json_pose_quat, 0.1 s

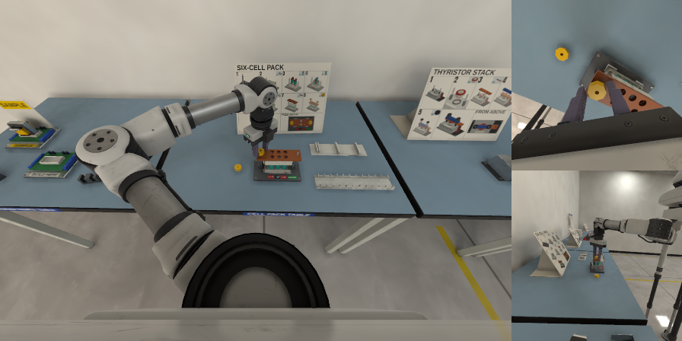R 693 -17 936, 0 0 -100, 66 -75 0, 37. Base. Head 0 53. Camera 244 0 1410, 60 0 -80, 0 -100 0
{"arm": {"position": [0.693, -0.017, 0.936], "rotation": [0.002, 0.935, 0.355, 0.000], "gripper": 0.037}, "base": [0.000, 0.000, 0.000], "head": [0.000, 0.926]}

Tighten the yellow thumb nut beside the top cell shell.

{"arm": {"rotation": [0.001, 0.819, 0.574, 0.001]}, "head": [0.001, 0.924]}
